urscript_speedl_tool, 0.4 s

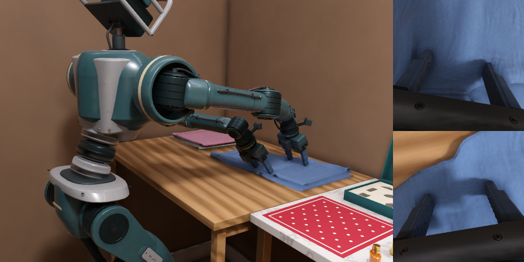R 407 448 1450, 35 90 24, 55 1 -84, 70. L 252 448 1348, 52 78 34, 55 0 -84, 69. Base. Camera 1227, 0 23 97, 100 -2 0

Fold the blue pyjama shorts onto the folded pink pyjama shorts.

speedl(in_tool([0.000, 0.002, 0.001, 0.01, 0.02, 0.01]), a=5) # right
rq_move(116) # right
speedl(in_tool([0.000, 0.000, 0.000, 0.00, 0.00, 0.00]), a=5) # left
rq_move(112) # left
set_base([0.000, 0.000, 0.000])
